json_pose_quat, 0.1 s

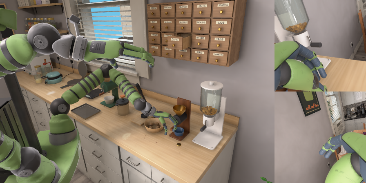R 550 -302 712, 55 57 -62, 80 -56 20, 118, tips 15 -28 141, 23 110 144, 6 110 144. L 743 122 130, 30 -27 -91, -95 -3 -31, 38, tips 15 -14 146, 23 -67 144, 6 -67 144. Camera 555 -899 888, 1 91 -41, 100 -4 -7
{"right": {"position": [0.550, -0.302, 0.712], "rotation": [0.119, -0.776, -0.454, -0.421], "gripper": 0.118, "thumb": [0.015, -0.028, 0.141], "index": [0.023, 0.110, 0.144], "middle": [0.006, 0.110, 0.144]}, "left": {"position": [0.743, 0.122, 0.130], "rotation": [0.012, -0.687, 0.696, -0.207], "gripper": 0.038, "thumb": [0.015, -0.014, 0.146], "index": [0.023, -0.067, 0.144], "middle": [0.006, -0.067, 0.144]}}

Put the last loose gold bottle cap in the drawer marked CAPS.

{"right": {"position": [0.549, -0.302, 0.712], "rotation": [0.119, -0.776, -0.454, -0.422]}, "left": {"position": [0.767, 0.129, 0.098], "rotation": [0.098, -0.686, 0.704, -0.157], "middle": [0.006, -0.068, 0.144]}}
